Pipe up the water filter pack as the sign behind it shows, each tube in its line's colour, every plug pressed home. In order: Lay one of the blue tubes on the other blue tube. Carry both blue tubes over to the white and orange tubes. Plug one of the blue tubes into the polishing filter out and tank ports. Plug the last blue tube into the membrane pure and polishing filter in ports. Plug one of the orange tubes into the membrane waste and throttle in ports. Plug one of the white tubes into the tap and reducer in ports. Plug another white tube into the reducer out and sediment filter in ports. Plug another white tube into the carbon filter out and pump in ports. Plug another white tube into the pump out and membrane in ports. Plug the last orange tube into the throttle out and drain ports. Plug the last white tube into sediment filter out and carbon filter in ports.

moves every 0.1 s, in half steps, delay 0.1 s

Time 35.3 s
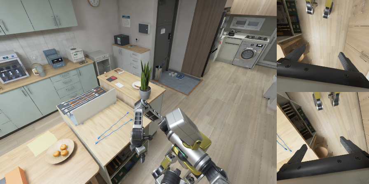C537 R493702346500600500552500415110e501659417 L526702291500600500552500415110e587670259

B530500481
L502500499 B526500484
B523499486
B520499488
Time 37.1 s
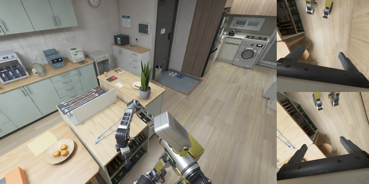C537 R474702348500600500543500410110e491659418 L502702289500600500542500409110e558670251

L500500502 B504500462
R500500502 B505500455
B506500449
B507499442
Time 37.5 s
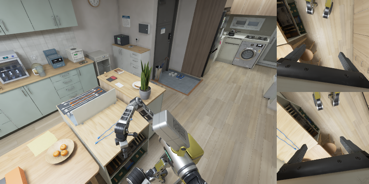C537 R472702360500600500531500405110e497659429 L492702298500600500531500405110e541670253

B507499436
B507500431
L500500502 B508500428
R500500500 B509499424
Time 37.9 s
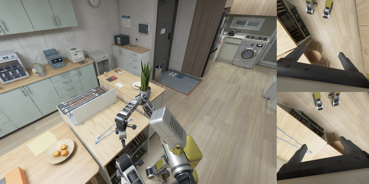C537 R471702380500600500512500401110e510659442 L479702315500600500512500401110e517670262

B509499421
B509499419
B509499418
B509499417
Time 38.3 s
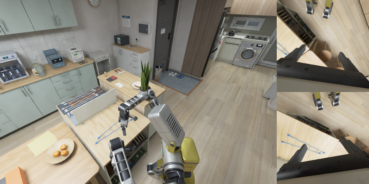C537 R475702403500600500488500401110e528659455 L467702339500600500488500401110e491670278

B509500417
R502500500 B509500419
B508499421
B508499424
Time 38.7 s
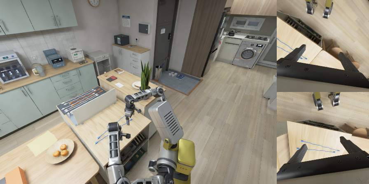C537 R485702426500600500464500407110e549659462 L461702365500600500464500407110e470670300

B508499428
B508500432
B507500437
B506500443
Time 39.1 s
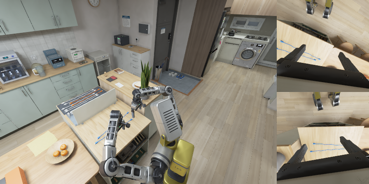C537 R498702443500600500445500417110e568659465 L462702389500600500444500417110e457670322

B505500449
R498500500 B505500456
L499500498 B504500463
B503499471
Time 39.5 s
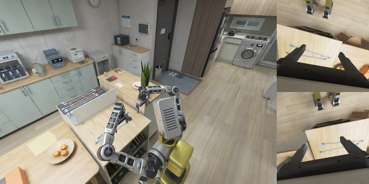C537 R509702452500600500433500426110e580659464 L465702404500600500433500426110e451670338

B502500479
B502500487
R499500498 L499500498
hold
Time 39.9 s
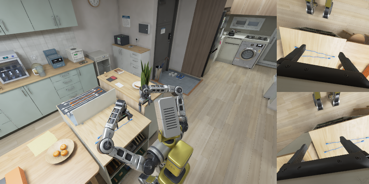C537 R513702456500600500429500430110e584659463 L467702410500600500429500430110e449670344

hold
hold
hold
B501500500
B509500502
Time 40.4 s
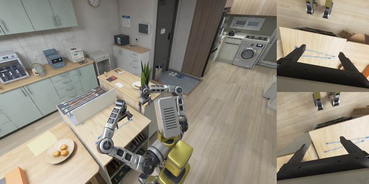C537 R513702455500600500429500430110e584659463 L467702410500600500429500430110e449670343

B524500505
B540500509
B549501511
B549501511
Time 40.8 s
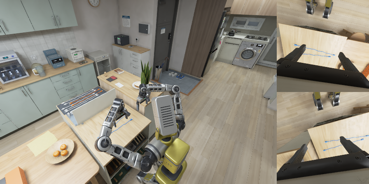C537 R503702463499600500430500428110e571659474 L457702416500600500430500428110e439670351

B540500508
B526500505
hold
hold
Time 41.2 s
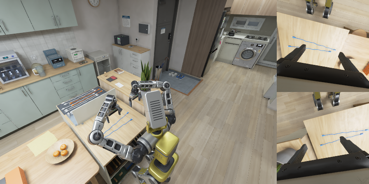C537 R489702473500600500432500427110e560659484 L445703425500600500432500427110e430670358

hold
hold
hold
hold
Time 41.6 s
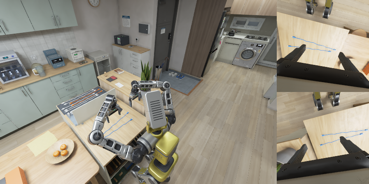C537 R490702472500600500432500427110e561659483 L446702424500600500432500427110e431670357

hold
R484524531500514500460 L467524502500484500460
R469548560500528500460 L433546504500470500460
R460558571500534500460 L420558505500464500460
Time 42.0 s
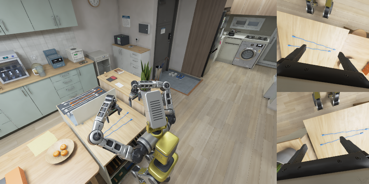C537 R488705476500600500427500432080e559661485 L441706425500600500438500422077e429673356

R463554567500532500460e470520511 L425556504500464500460
R468554564500532500460e471520509 L431554504500464500466
R468556562502534500484e469522511 L433554504500464500500
R469556558502534500500e469524511 L437556505500464500500
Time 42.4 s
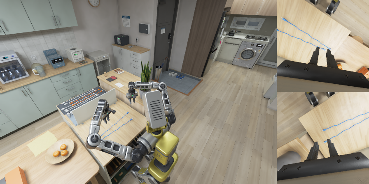C537 R481718491500600500412500452029e552666488 L425718426500600500461500408024e425679356

R471554553500532500500e469526509 L439556506500464500500
R472554549500532500500e469532511 L443554505500464502500
R474556547502532500500e471542518 L448554504501464502500
R477554544501532502500 L452554505502464500500
